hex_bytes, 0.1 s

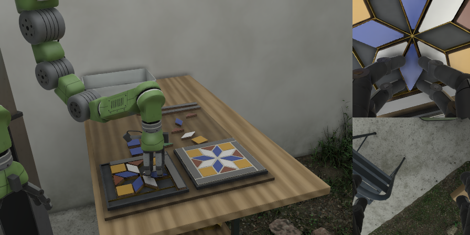R -379 493 569, 0 100 0, 49 0 87, 126, tips 18 -74 147, 18 74 147, -18 74 147, -18 -74 147. L -94 584 891, 0 100 0, 6 0 100, 15, tips 18 16 146, 18 -15 146, -18 -15 146, -18 16 146. Base. Camera 630, -2 41 91, 100 5 0

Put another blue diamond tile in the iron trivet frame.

800800800800800800000800800800800800800800800800800800800800800800800800800D52800800800800800800800800800800800800800800800
